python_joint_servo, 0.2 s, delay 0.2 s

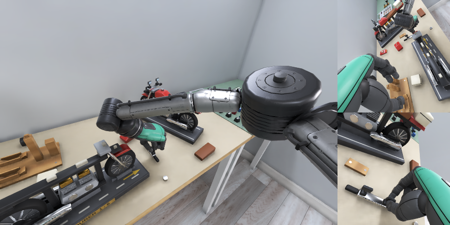R joints 117 11 -113 81 78 -104 141, 580 -87 41, 3 -8 -100, 27 -96 9, 0, tips 15 39 123, 16 55 124, 6 44 68, -10 40 60, -21 40 55. L joints 125 80 -75 105 118 -87 -22, 466 302 288, 0 0 -100, -58 82 0, 36, tips 15 -22 124, 24 -72 126, 6 -72 125, -10 -40 66, -21 -39 59. Torso joints 134. Base. Camera 216 -24 428, 81 -24 -54, -24 -97 7
right.servo_j([2.048, 0.189, -1.976, 1.421, 1.365, -1.819, 2.468])
right.gripper.move(0.000)
right.move_thumb(0.015, 0.039, 0.123)
right.move_index(0.016, 0.055, 0.124)
right.move_middle(0.006, 0.044, 0.068)
right.move_ring(-0.010, 0.040, 0.060)
right.move_little(-0.021, 0.040, 0.055)
left.servo_j([2.176, 1.400, -1.317, 1.830, 2.068, -1.515, -0.385])
left.gripper.move(0.036)
left.move_thumb(0.015, -0.022, 0.124)
left.move_index(0.024, -0.072, 0.126)
left.move_middle(0.006, -0.072, 0.125)
left.move_ring(-0.010, -0.040, 0.066)
left.move_little(-0.021, -0.039, 0.059)
torso.move(0.134)
base.move(0.000, 0.000, 0.000)

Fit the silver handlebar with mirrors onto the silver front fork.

right.servo_j([2.073, 0.198, -1.954, 1.427, 1.377, -1.846, 2.451])
right.move_thumb(0.016, 0.049, 0.120)
right.move_index(0.018, 0.044, 0.120)
right.move_middle(0.006, 0.044, 0.064)
right.move_ring(-0.010, 0.041, 0.057)
right.move_little(-0.021, 0.040, 0.052)
left.move_thumb(0.015, -0.021, 0.124)
left.move_index(0.024, -0.073, 0.126)
left.move_little(-0.021, -0.040, 0.059)
